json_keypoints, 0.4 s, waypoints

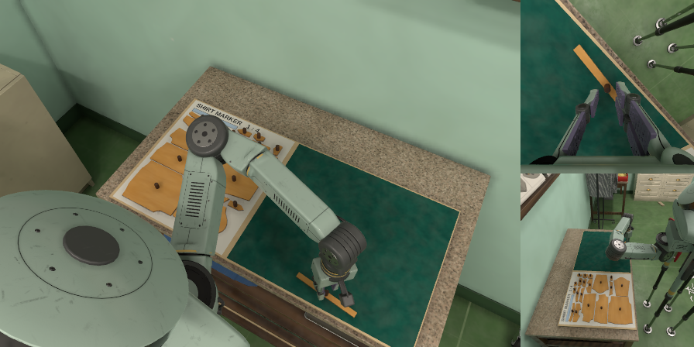R 478 -190 58, 0 0 -100, -79 62 0, 28. Base. Camera 136 -262 1042, 44 34 -84, 59 -81 -2
{"arm": {"points": [478.8, -190.2, 177.7, 497.3, -204.8, 57.7, 459.7, -175.1, 57.8]}, "base": [0.0, 0.0, 0.000]}

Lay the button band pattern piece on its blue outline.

{"arm": {"points": [478.4, -190.2, 159.8, 497.1, -204.7, 39.8, 459.3, -175.2, 39.9]}, "base": [-0.2, 0.4, 0.000]}
